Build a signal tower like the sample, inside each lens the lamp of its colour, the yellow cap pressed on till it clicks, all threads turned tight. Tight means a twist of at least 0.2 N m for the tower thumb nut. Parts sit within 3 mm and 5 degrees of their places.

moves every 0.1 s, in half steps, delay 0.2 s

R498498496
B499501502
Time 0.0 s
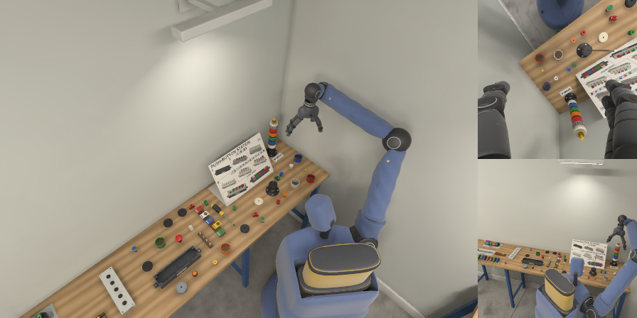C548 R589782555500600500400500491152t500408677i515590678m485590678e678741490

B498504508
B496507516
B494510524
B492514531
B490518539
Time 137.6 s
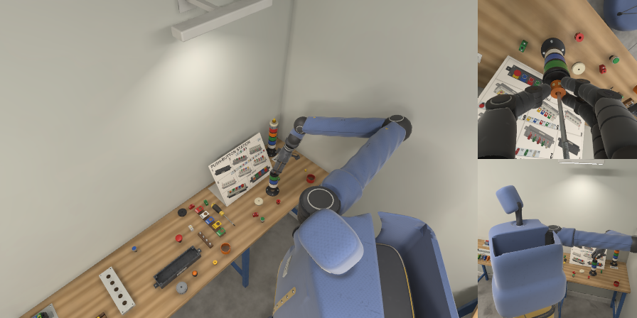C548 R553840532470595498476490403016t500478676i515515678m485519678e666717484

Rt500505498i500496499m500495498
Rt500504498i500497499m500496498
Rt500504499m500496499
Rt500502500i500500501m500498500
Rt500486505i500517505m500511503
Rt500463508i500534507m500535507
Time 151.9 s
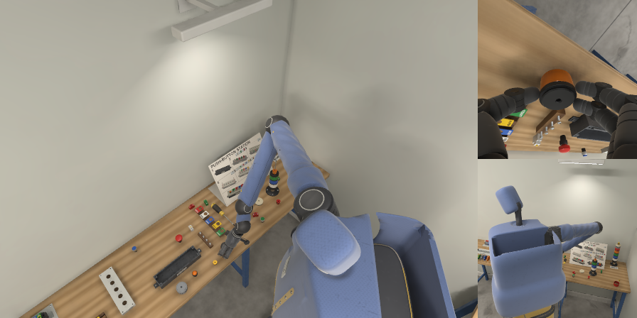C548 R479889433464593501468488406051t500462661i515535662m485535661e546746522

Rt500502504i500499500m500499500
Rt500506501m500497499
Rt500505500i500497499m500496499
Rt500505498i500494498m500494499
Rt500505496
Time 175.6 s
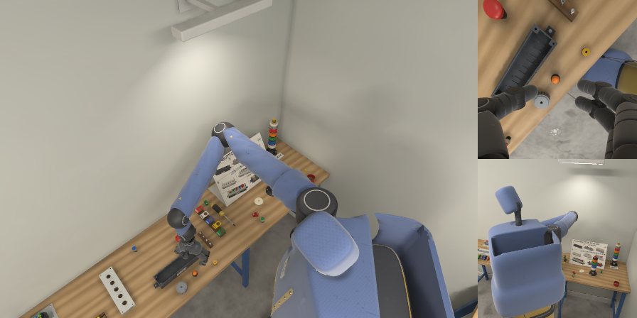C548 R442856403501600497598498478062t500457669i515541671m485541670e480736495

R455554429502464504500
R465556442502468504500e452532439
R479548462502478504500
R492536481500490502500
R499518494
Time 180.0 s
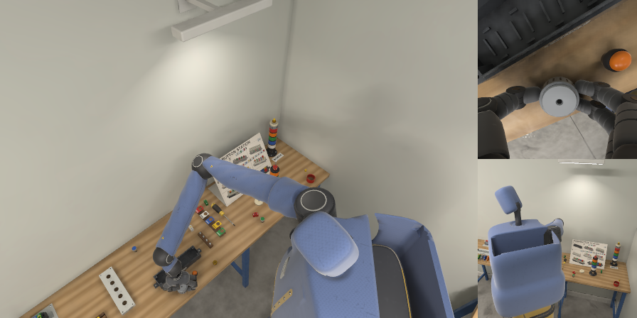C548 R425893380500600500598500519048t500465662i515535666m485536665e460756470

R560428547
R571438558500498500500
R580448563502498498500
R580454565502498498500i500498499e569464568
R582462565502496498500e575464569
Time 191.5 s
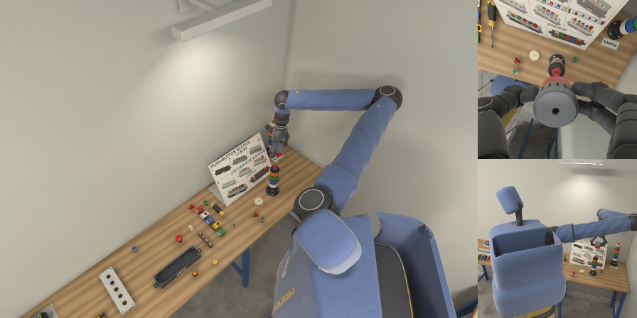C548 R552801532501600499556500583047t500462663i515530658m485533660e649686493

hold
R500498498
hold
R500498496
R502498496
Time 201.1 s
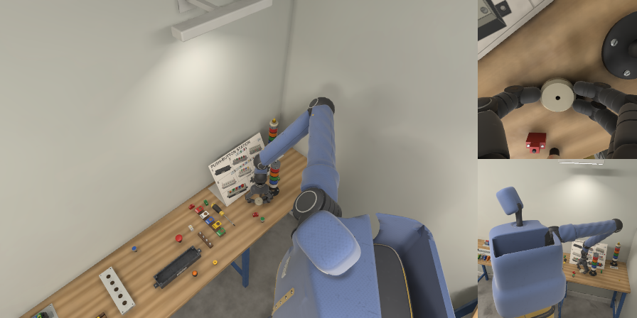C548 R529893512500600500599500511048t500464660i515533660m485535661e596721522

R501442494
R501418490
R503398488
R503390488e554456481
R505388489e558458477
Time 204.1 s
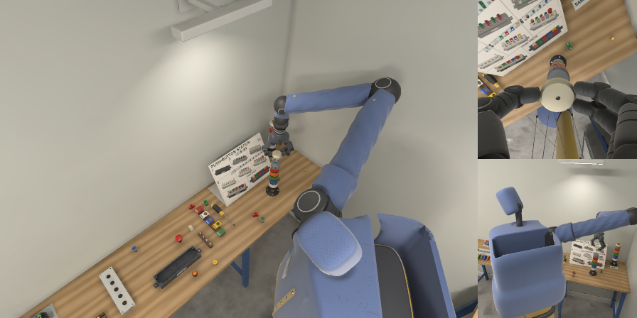C548 R551807532500600500599500511048t500464660i515533660m485535661e643677494

R500526498
R502516496
R502516496e497516508
R500520496
R500528498
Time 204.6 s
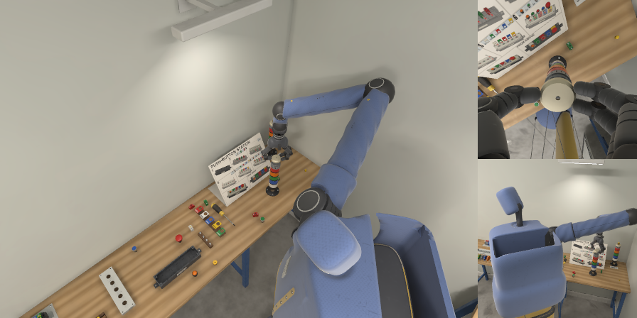C548 R551817533501600500599499511048t500464660i515533660m485535661e640680497

R500528498
R500522496
R500510496t500501500i500498499m500498499
Rt500500501i500499500m500499500
Rt500499502i500502501m500501503
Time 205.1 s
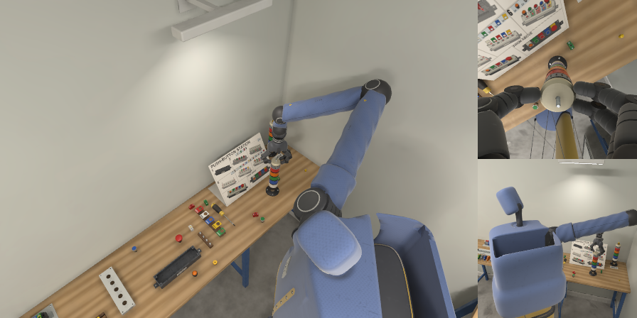C548 R551825533501600500599499511048t500464660i515533660m485535661e638683499

R500498498t500497504i500503503m500503505
Rt500496507i500504505m500504507
R500498498t500494508i500504507m500504507
Rt500496505i500504507m500503505
Rt500497503i500504506
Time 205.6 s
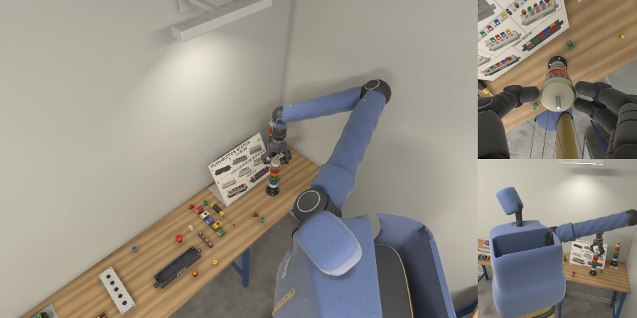C548 R552825533501600500599499511053t500461663i515535662m485537664e638683499

Rt500499500
Rt500500499
Rt500502498
Rt500501499
hold
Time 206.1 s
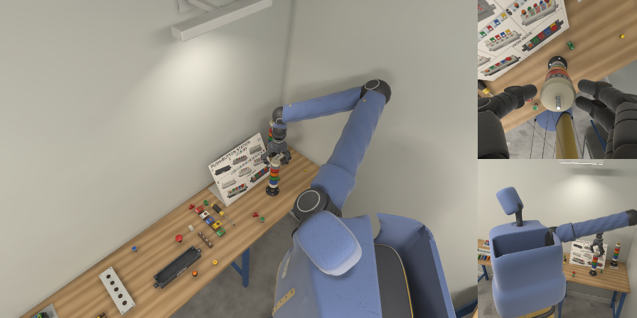C548 R552825533501600500599499511063t500456670i515541671m485541671e638683499

hold
R499486510
R501470524t500502498i500496494m500496494
R510450533t500510491i500488489m500488489e511490491
R518434530t500512490e518484484
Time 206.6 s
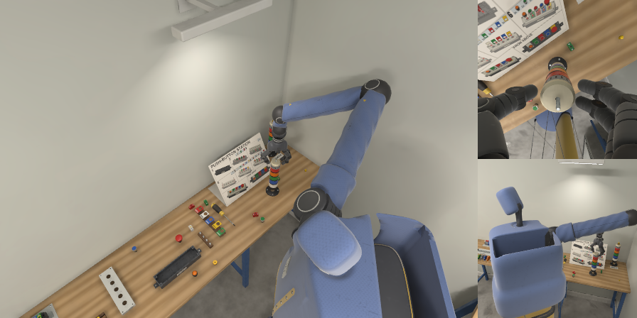C548 R552823535501600500599499511062t500457669i515541671m485541670e638683499

R527430505i500490495m500490495e525476475
R529438472i500498499m500498499e530472468
R517462440t500502499i500497500m500497500e531480470
R500486417t500502500e522492481
R481510408t500496504i500496499m500496499e506506499
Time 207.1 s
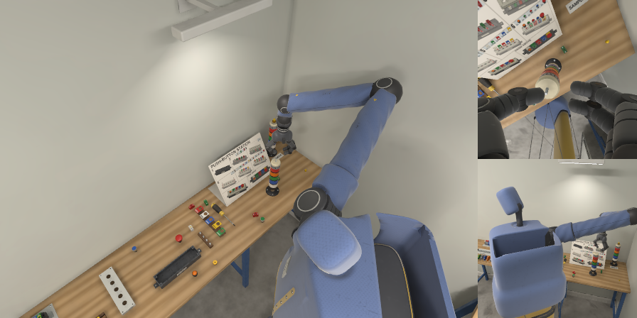C548 R557808536500600500599500511036t500470659i515528660m485528660e645676493

R465528408t500502500i500499500m500499500e490518517
R453540411498500500500e476528531
R447546414e465534541
R445546416e455538546
R444548418
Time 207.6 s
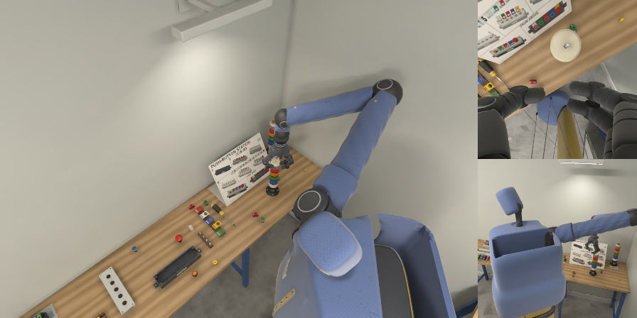C548 R551813514500600500599500511033t500471659i515526660m485526660e645678493

R444548420
R442548420
R442548422
R441548425e426566551
R439548425
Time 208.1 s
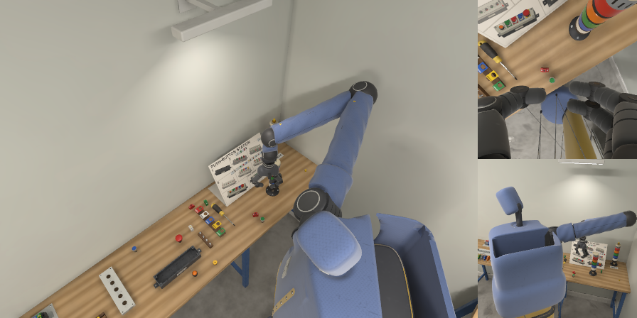C548 R534828490501600500599499511032t500472659i515526660m485526660e629689507

R439548425
R441548425
R441548425
R438548423
R439546425
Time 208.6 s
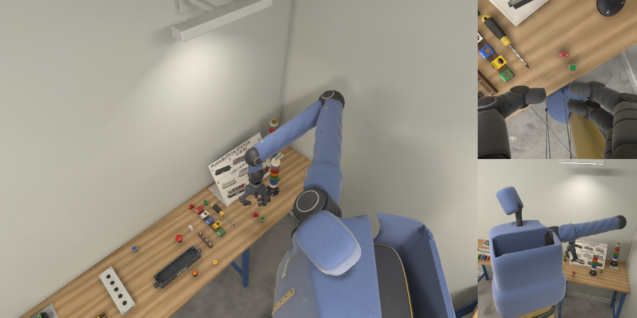C548 R519841473501600500599499511032t500472659i515526660m485526660e604710520

R437546425
R437544425
R437544425500500502500
R439546427
R439546427e399576484
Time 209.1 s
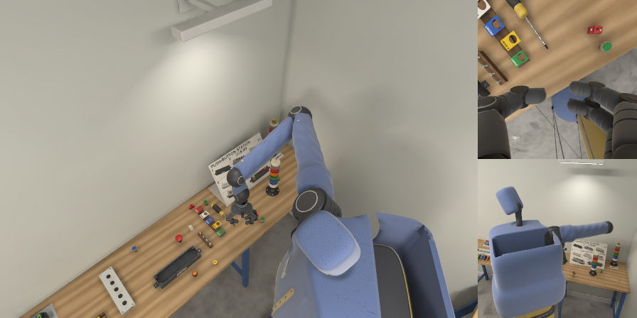C548 R502854453501600500599499511032t500472659i515526660m485526660e573735525

R437546427e397568478
R437544427e392550475
R439546425500500500500e384528472
R437548427e379514468
R437548431e395524462
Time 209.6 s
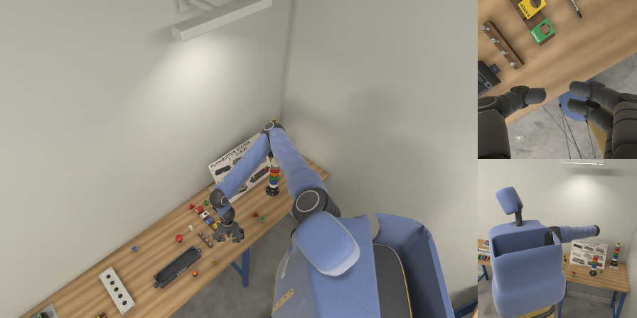C548 R483869432500600500599500511032t500472659i515526660m485526660e542756519

R442550435e417540460
R451548442
R467540458
R483528476
R495514489
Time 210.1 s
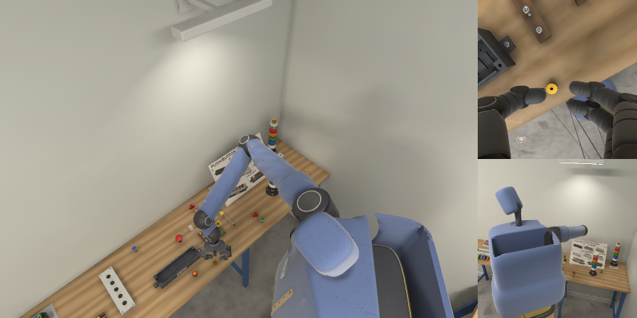C548 R468882416501600500599499511032t500472659i515526660m485526660e513765508

hold
hold
hold
R500508498
R500520498
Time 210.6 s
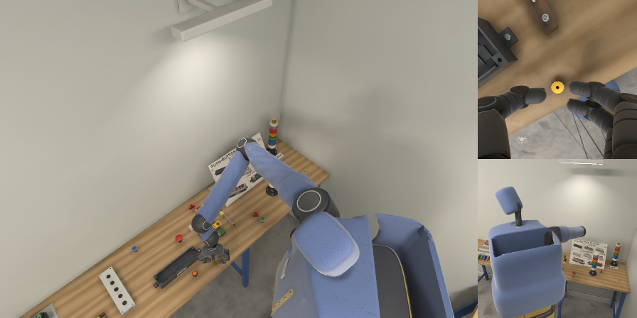C548 R465886413500600500599500511032t500472659i515526660m485526660e510769505

R500530500
R500532500
R502528498
R502516498
R502506498
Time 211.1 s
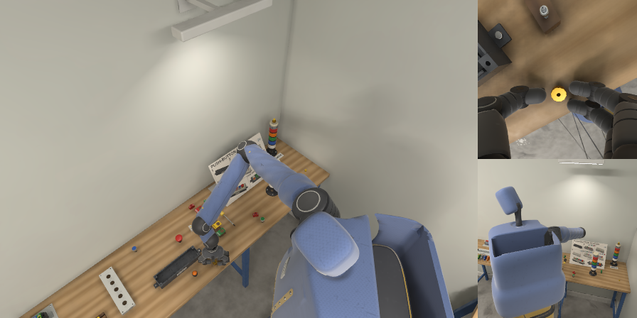C548 R465894414500600500599500511032t500472659i515526660m485526660e511772504

hold
hold
Rt500503500i500497501m500497501
Rt500504500i500496501m500496501
hold
Rt500504500i500495500m500495500
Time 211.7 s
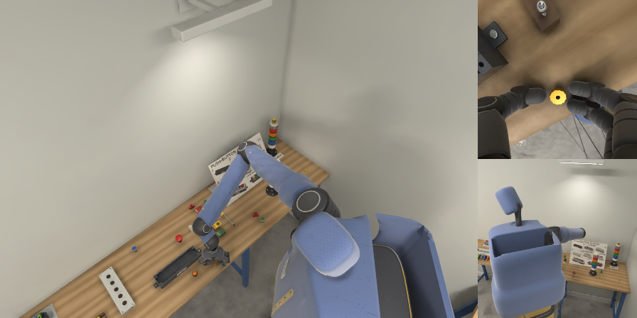C548 R465895414500600500599500511030t500473658i515525660m485525660e511773504

Ri500495500m500495500
Rt500503500
Rt500503501i500496501m500496501
Ri500496501m500496501
Rt500499501i500496501m500501501
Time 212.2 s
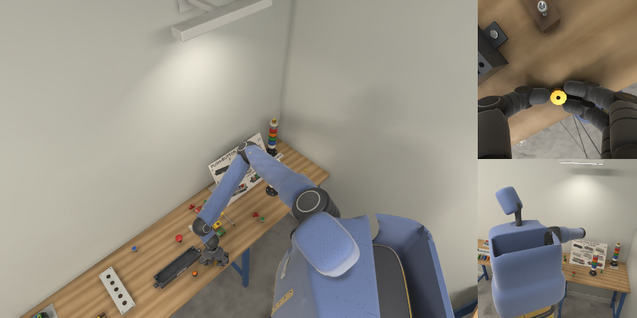C548 R465895414500600500599500511018t500478658i515519659m485519659e511773504

Rt500498500i500495500m500501500
Rt500500499i500499500m500499500
Rt500503499m500498500
Rt500505498i500499499m500497499
Rt500506498i500498499m500496499
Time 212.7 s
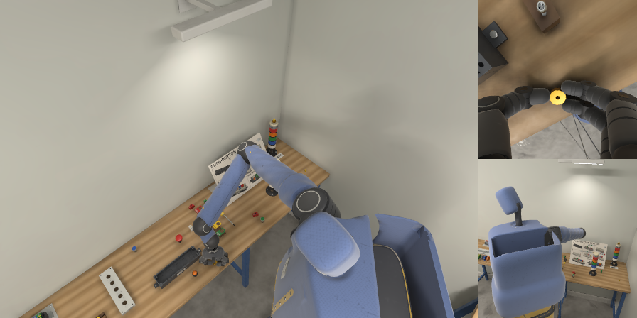C548 R465895414500600500599500511016t500478658i515515660m485518660e511773504

hold
Ri500497499m500496499
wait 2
R502498498t500503499
R502492498i500498500m500497500
R504478502t500502500i500499500
R509460507
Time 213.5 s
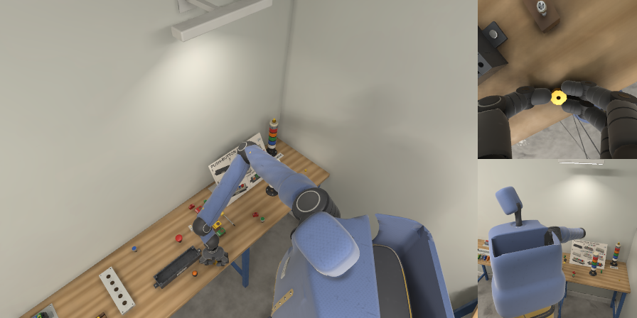C548 R465895414500600500599500511014t500480658i515515659m485517660e511773504

R521440522
R533426536t500502499
R542422549m500498499e562436547
R549424558e574432547
R552430564
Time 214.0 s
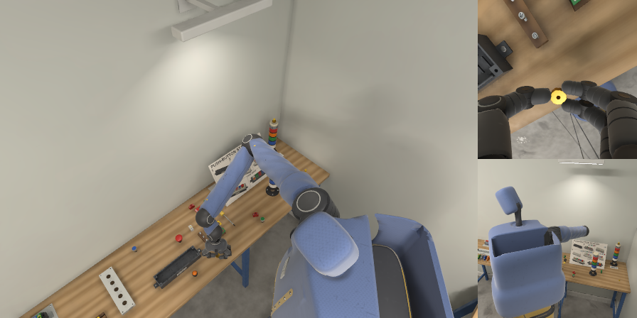C548 R470881420500600500599500511015t500479659i515515660m485517660e517765509

R554432566
R554436566i500499500
R554438566
R555438568
R557438570i500499499
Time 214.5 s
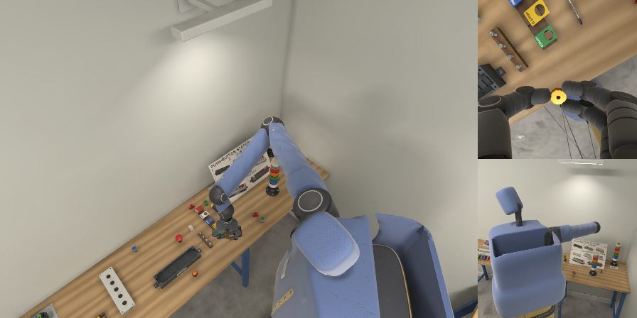C548 R484863438500600500599500511015t500479659i515515660m485517660e541748521

R559440569t500501499
R557440570
R557440570
R555442570
R555442572
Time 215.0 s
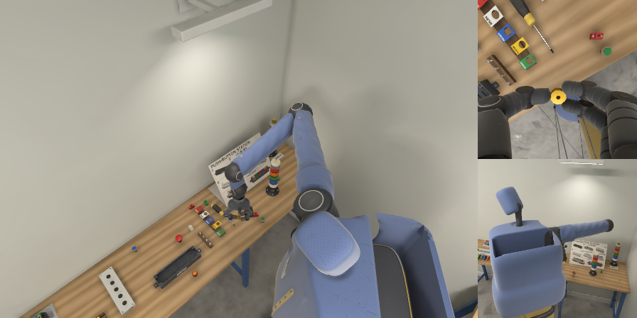C548 R500847458500600500599500511015t500479659i515515660m485517660e573731525

R557442572
R557440570e617454470
R555440570e611464464
R553440572502500500500
R553442572
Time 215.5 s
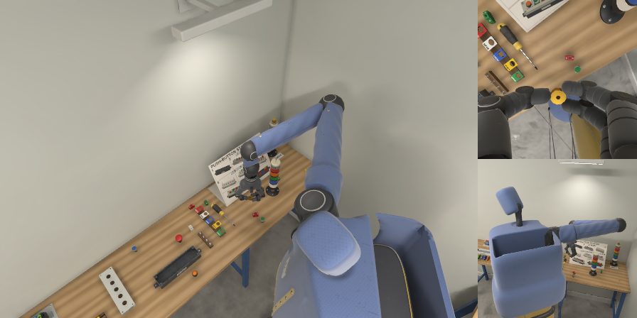C548 R513833476500600499599500511015t500479659i515515660m485517660e605715520

R555440572
R553442572e584474458
R553442574e575478457
R553444574e566480460
R554446576e556482463
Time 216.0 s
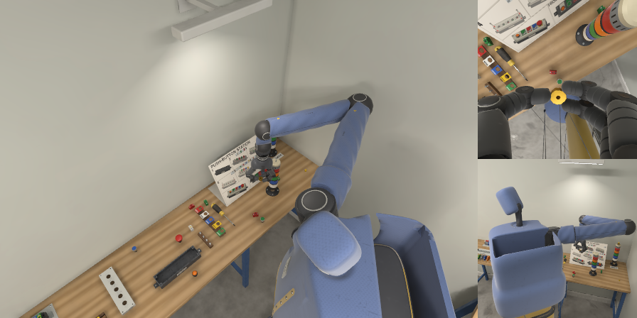C548 R529816498500600500599501511015t500479659i515515660m485517660e631706509

R554450578e546482466
R554460580e539484469
R554472582e533480472
R549500575e516462480
R542524563e500440486
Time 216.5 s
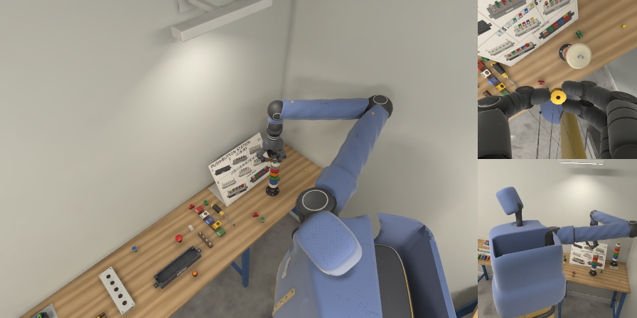C548 R544803520500600499599501511015t500479659i515515660m485517660e646701499

R527534539e487438494
R512532517e482454500
R502518504e486478504
hold
hold
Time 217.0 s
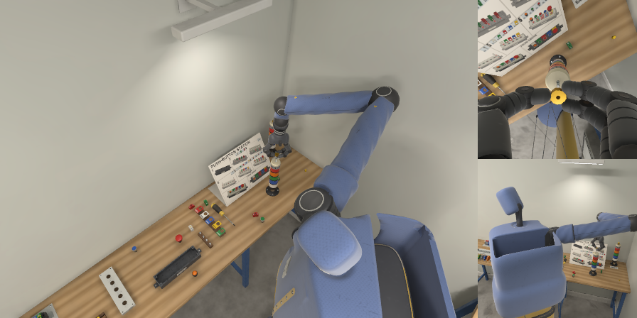C548 R552810532500600499599500511015t500479659i515515660m485517660e647688495

hold
R500514496t500504499i500498500m500496498
R498528496t500506497i500496498m500494496
R498528498t500507497i500495498m500493496
R500522498t500507497i500494498m500492497
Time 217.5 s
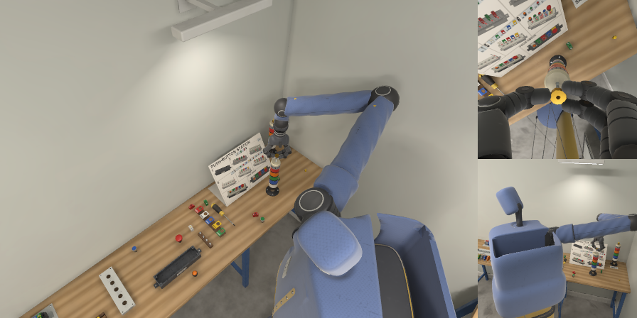C548 R552813532500600500599500510014t500480659i515515660m485517660e647688495

R500518496i500495498m500493497
R500518496
R500520496
R500518496
R502510496
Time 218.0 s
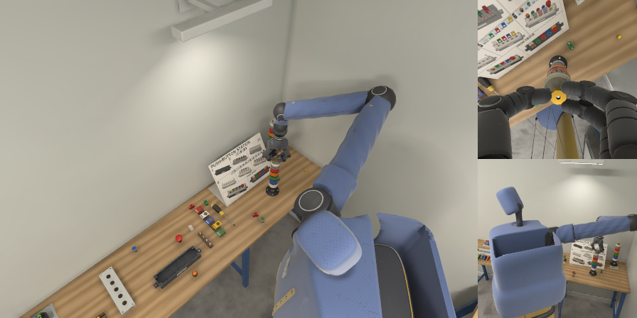C548 R552819532500600500599500510013t500480658i515514660m485516660e645689497

R502502496500506500500
R503500496500540500500e504516502
R503500496500576500500
R502500496500594500500e504522503
R501500494500598500500
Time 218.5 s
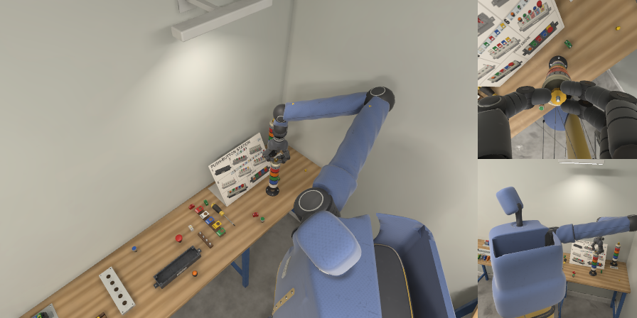C548 R552821533500600500600500498012t500480658i515514659m485516659e644690498

R501498494500598500500e506518501
R501498494498598500500
R499498494498596502500e504522502
R499498494500596500500
R499498494500598500500e500520504
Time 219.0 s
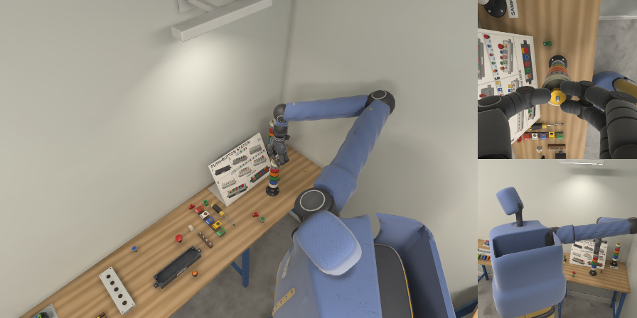C548 R552821533500600500561500421013t500480658i515513659m485516659e646694497

R499498494500598500500
R500498496500598500500e498520504
R498498496500598500500
R498498496498598502500e502520502
R498498496498596502500
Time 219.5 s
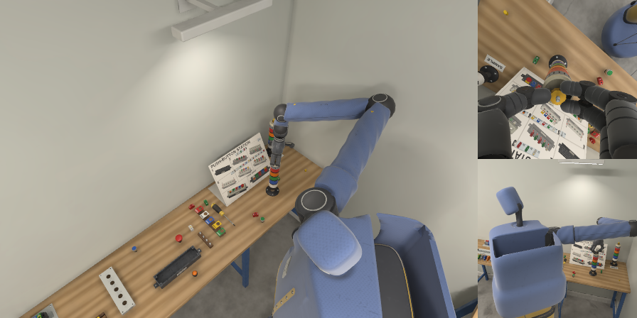C548 R552821532500600500466500406012t500480658i515513659m485516659e648699497

R498498496500596500500e498518504
R498498498500596500500
R498498498498596500500e498518504
R498498498498596500500
R498498498500596500500e497516504
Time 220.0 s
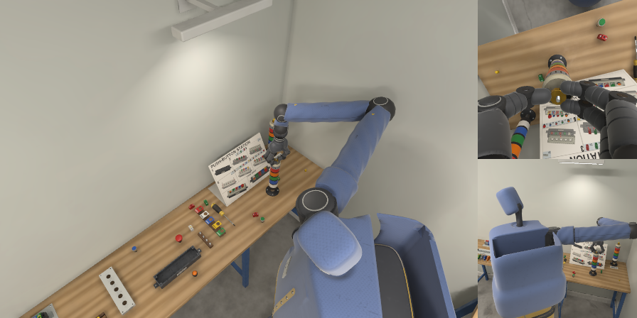C548 R552822532500600500405500469012t500480658i515513659m485516659e649703497

R498498498500596500500
R498498500500596500500e498518504
R498498500500596502500
R500498500500596502500e502518500
R500498500498596500500
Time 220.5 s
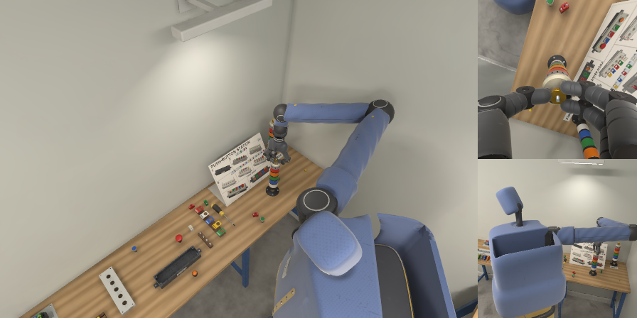C548 R552822532500600500417500555013t500480659i515513659m485516659e649706497

R500498500498596500500e500514502
R500498500498596500500
R502498500500572500500e500516502
R502498500500534500500
hold
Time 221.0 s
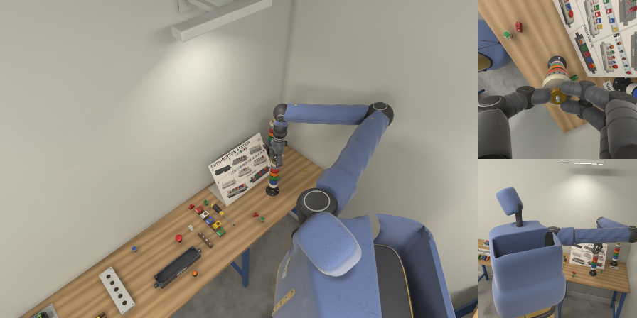C548 R552822532500600500483500598013t500480659i515513659m485516659e650710497

hold
Rt500505498i500498499m500496499
Rt500502500i500499500m500499500e494488503
Rt500499500i500501500m500501500
R502498498t500498500i500502500m500502500e498484500
Rt500497500i500504500m500504500e498492500
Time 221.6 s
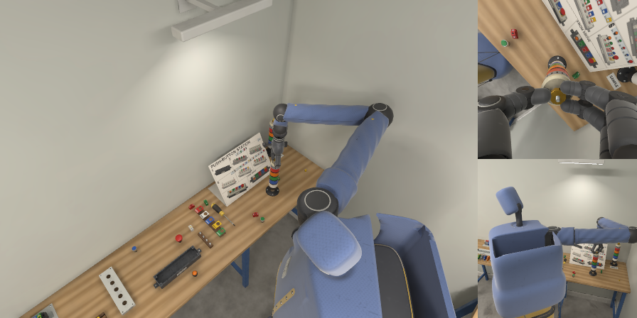C548 R552822532500600500498500600013t500479659i515514660m485516660e650710497

Rt500496500i500506500m500505500
Rt500495499i500510500m500506500
Rt500498499i500508500
Ri500505500
Rt500501500i500501500
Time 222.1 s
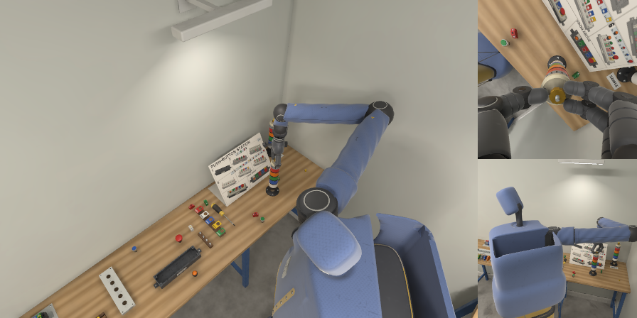C548 R552822532500600500498500600024t500474659i515520660m485521660e650708497

R500496498500494500500
R500498498500476500500e494480503
R500498498500458500500
R500496498502450500500
R498496498502444500500
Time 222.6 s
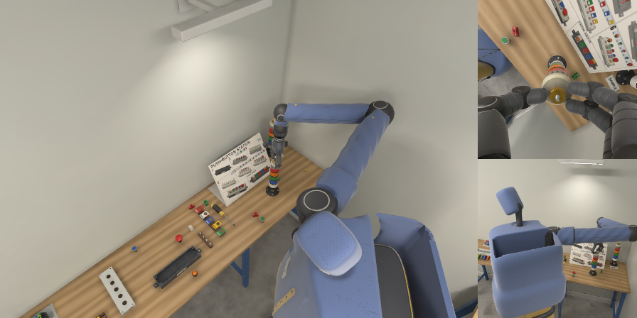C548 R552822532500600500490500599028t500474658i515524660m485524660e649706497

R500498496500428500500e496496502
R500498496500412500500
R500498498502406500500
R500498498502404500500e492488503
R500496498500402498500
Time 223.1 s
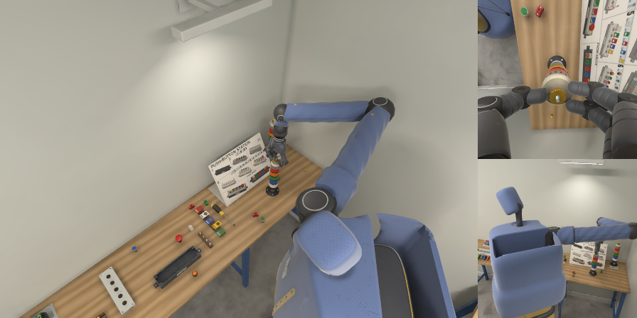C548 R552822532500600500433500574028t500474658i515524660m485524660e649703497

R500496498500402498500e493492505
R500498496500402500500
R500498496500404500500e494492503
R500496498502402500500
R500498498502402500500
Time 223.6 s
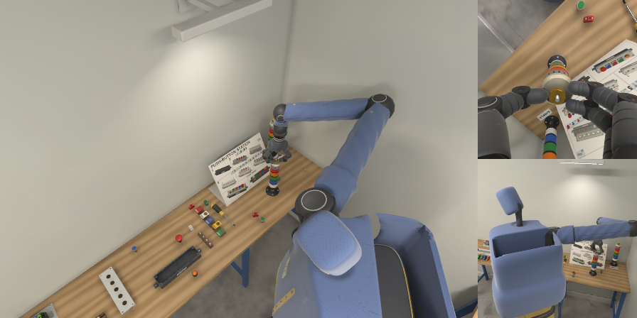C548 R552822532500600500400500492028t500474658i515524660m485524660e647699498

R500498498502404500500e492488503
R500496496500404500500
R500496496500404500500e492490503
R500498498502404500500
R500498498502402500500e490488503
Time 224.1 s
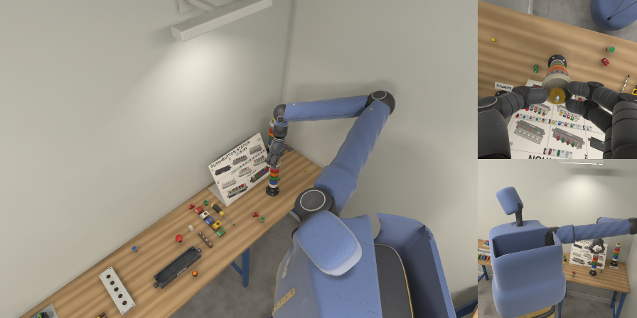C548 R552822532500600500446500416028t500474658i515524660m485524660e646694498

R500498498502402500500
R500498498500402500500e490488503
R500496496500402500500
R500496496502402500500e490488503
R500498496502404500500
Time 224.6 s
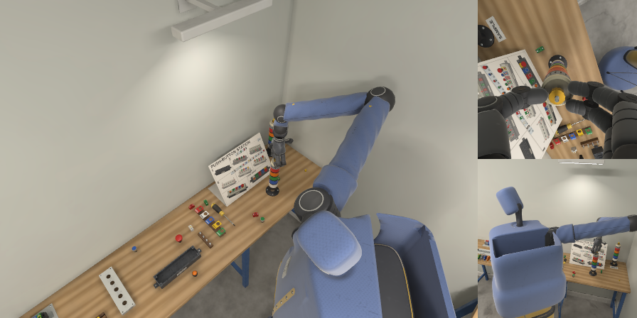C548 R552822532500600500525500403028t500474658i515524660m485524660e644690498

R500498498500404500500e490486503
R500498498500404500500t500504500i500496500m500496500
R500496498502402500500t500505500e490490503
R500496496502402500500i500496500m500496500
R500498496502404500500t500499500i500496500m500495500e488488503
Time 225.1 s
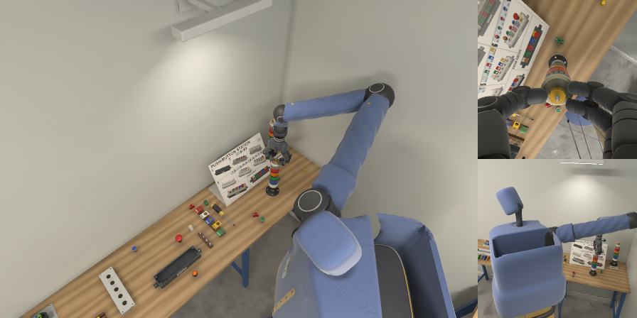C548 R552822532500600500595500469026t500475658i515524660m485523660e642685498

R502498498500404500500i500496500
R502498498500428500500t500498500i500496500m500496500
R500500498500468500500i500496500m500495500
Ri500496500
Rt500502500i500500501m500501500
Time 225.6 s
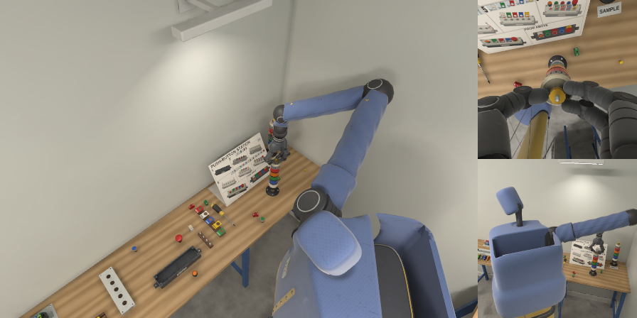C548 R552822532500600500586500551019t500476658i515517660m485517660e639681498

R500498496500526500500t500504499i500499499m500500499e504514503
R500498496500566500500t500506497i500497498m500498498
R500498498500590500500t500507497i500496497m500495498e506522503
R500498498500596500500i500495497m500495498
R500496498500596500500e506522503
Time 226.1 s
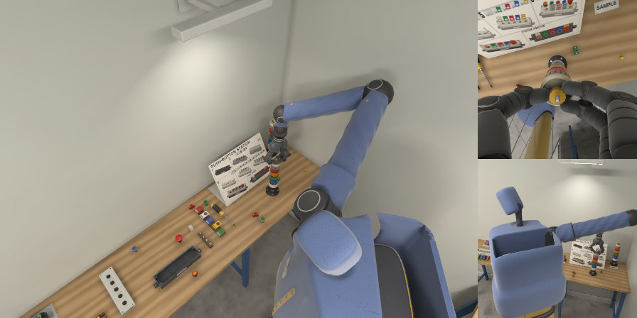C548 R552822532500600500594500533015t500478658i515516660m485515659e640682498

R500496498500598500500t500507497i500494498m500495498
R500496498500598500500e506522503
R502496496500598500500
R502496496500598500500e508518501
R502496496500598500500
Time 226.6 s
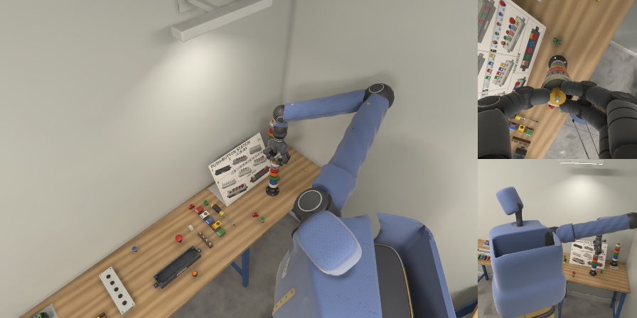C548 R552822532500600500589500454013t500479658i515515659m485514659e643687498

R502496496498598500500e504522503
R500496496498596500500
R502496496500596500500e506518501
R502496496500598500500
R502496496500598500500e506518501
